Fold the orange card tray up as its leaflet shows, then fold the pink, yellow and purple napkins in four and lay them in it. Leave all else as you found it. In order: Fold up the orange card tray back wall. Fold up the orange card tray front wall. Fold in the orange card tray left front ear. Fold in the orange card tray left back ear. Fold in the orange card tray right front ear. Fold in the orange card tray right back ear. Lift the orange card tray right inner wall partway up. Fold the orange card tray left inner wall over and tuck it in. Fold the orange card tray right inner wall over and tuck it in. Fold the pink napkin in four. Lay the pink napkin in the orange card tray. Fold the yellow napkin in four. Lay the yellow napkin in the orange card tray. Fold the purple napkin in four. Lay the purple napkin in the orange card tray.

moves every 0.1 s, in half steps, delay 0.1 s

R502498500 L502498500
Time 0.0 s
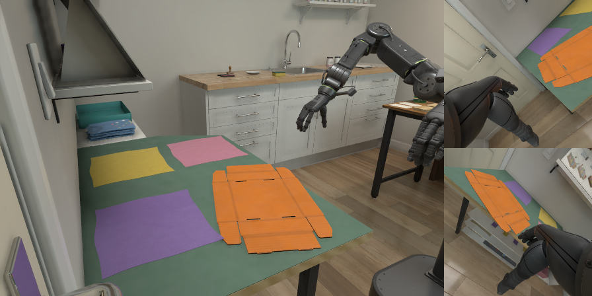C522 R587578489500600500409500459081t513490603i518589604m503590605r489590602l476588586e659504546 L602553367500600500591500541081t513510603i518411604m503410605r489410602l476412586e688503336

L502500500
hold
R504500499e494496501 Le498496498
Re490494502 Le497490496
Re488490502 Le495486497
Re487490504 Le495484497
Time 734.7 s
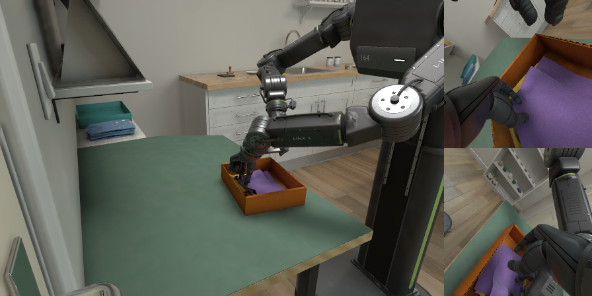C522 R546582442480598494529500404009t512524605i513554605m506537563r491534556l482533550e555529539 L520604436488599491529495404011t513478605i513444605m506464562r492466556l482468550e594539388

hold
Li499498500
Li499498500
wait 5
L502498500
R506498501 L502490500i500498501
R511496502 L502480500
R517494503 L502466500
R521492505 L504454499
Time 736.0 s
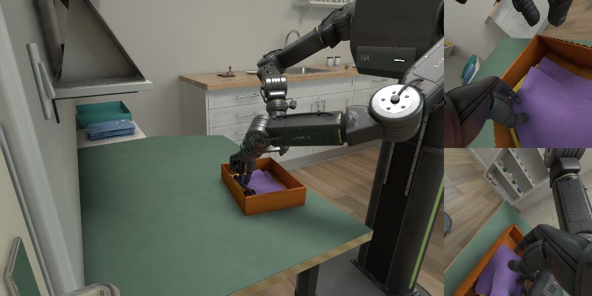C522 R547582442480598494529500404009t512524605i513554605m506537563r491534556l482533550e555529539 L520603436488599491529494404012t513478605i513443606m506464562r492466556l482468550e594539387

R523492506 L510448498502500500500i500501500
R525492506 L516450499504500497500
R521494505 L520458501503500495500
R517494503 L519468503e499488482
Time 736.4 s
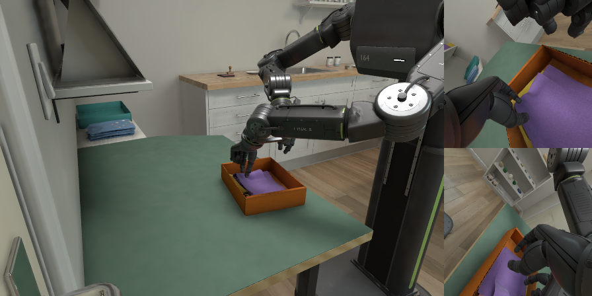C522 R550580443480598494529500404009t512524605i513554605m506537563r491534556l482533550e556529541 L521595436489599491529495404012t513478605i513443606m506464562r492466556l482468550e595537383

R511496502 L512482502501500496500
hold
L504498499
hold
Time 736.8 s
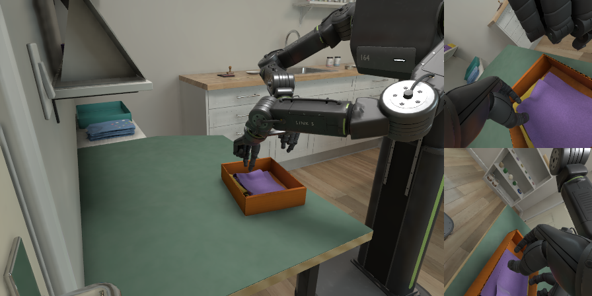C522 R552580444480598494529500404009t512524605i513554605m506537563r491534556l482533550e557529542 L523591436491599492529495404012t513478605i513443606m506464562r492466556l482468550e595536380

hold
R501492508500504500500t501494500i500506500 L505484493t500505500i500496500
R499484518500508498500t501489500i500512500 L508466487504500501500t500510500i500490500
R497474533501516494500t500484500i500517500 L512446474507500503500t500515500i500485500
R495468543502520489500t500482500i500518500 L520434464509498503500t500518500i500483500
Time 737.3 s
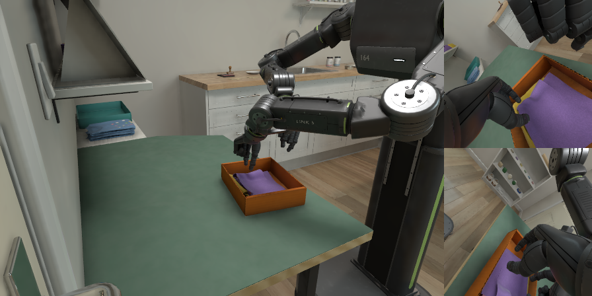C522 R552579445481598494527500404016t513519605i513559605m506537563r491534556l482533550e557529543 L523589435491599493529496404018t513482605i513439606m506464562r492466556l482468550e595535379

R492466550500524490500t500481500i500518500 L531438454508488501500t500519500i500482500
R491468554498524490500t500481499i500515500 L542450450510476498500t500518499i500483498
R489474555497526492500t500486498i500512499 L552462447510466496500t500513498i500488498
R489478555495526493500i500507498 L557468444510462496500
